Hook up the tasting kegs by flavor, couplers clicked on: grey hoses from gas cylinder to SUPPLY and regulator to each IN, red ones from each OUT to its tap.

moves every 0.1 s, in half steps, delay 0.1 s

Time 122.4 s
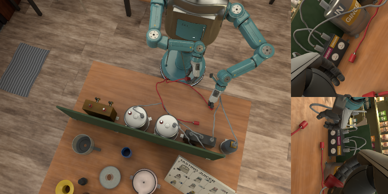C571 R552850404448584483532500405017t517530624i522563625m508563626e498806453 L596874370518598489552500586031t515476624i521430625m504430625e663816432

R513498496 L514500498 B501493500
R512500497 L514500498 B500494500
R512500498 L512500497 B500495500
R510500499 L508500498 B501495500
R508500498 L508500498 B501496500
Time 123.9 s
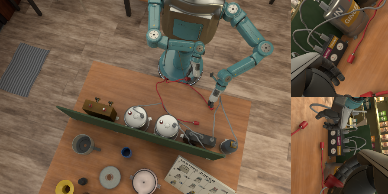C571 R552850404448584483532500405017t517530624i522563625m508563626e498806453 L595875374512599492554500584036t515479624i521428625m504428625e664816436

L492506550519512528500
L491508555519514530500
L492510557519514530500
L492510557519514530500
L490510557519514530500
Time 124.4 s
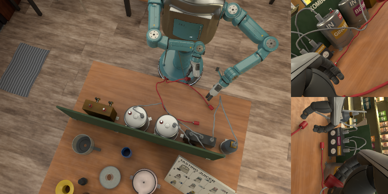C571 R552850404448584483532500405017t517530624i522563625m508563626e498806453 L592877389486599509564502577040t515481624i521426625m504426625e673816444

L489510555521514529500
L489512553521512529500
L489512553519512530500
L489512555519514530500
L489512555521514529500
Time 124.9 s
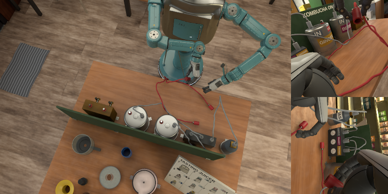C571 R552850404448584483532500405017t517530624i522563625m508563626e498806453 L588879405463588529572507570040t515481624i521426625m504426625e677818450

L485514555521512529500
L485514555519502528500
L486514556518492526500
L486514558517484522500
L484516559516476520500
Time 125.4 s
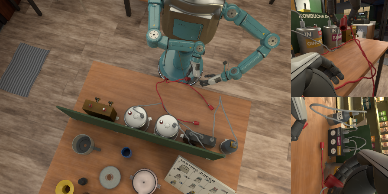C571 R552850404448584483532500405017t517530624i522563625m508563626e498806453 L584882420443570542568512572040t515481624i521426625m504426625e680823456

L486518556516474520500
L486520556516474518500
L483522555516474518500
L482528553516474518500
L484534553518474518500
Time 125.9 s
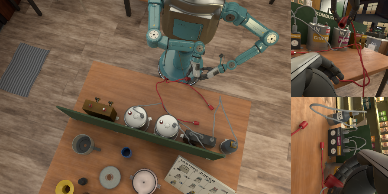C571 R552850404448584483532500405017t517530624i522563625m508563626e498806453 L579886433424555535549511587040t515481624i521426625m504426625e683829466

L486538550518472520500
L484544544516472520500e471584621
L485552540516472518500e454582626
L486562536515476514500e442572613
R500500500 L482572530512482511500e430564596
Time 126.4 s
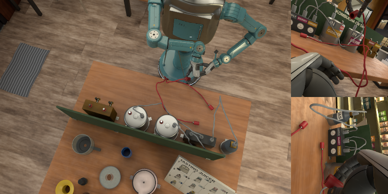C571 R552850404448584483532500405017t517530624i522563625m508563626e498806453 L574897444409536521524503597040t515481624i521426625m504426625e677850494

L479586521507488508500e417562573
L475596514e411560545
L466600504e410556514
L457596494
L439576483
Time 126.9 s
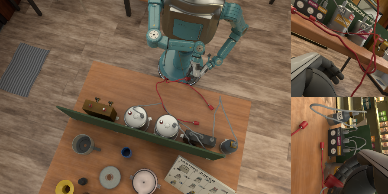C571 R552850404448584483532500405017t517530624i522563625m508563626e498806453 L567921448406530516517500599040t515481624i521426625m504426625e655867510

L422554469
L413542459
L414542457
L428538461
L445532470
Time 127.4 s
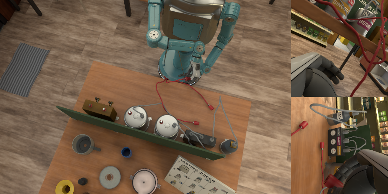C571 R552850404448584483532500405017t517530624i522563625m508563626e498806453 L544936438406530516517500599040t515481624i521426625m504426625e626877497

L468520484
L488508495
hold
hold
hold
hold
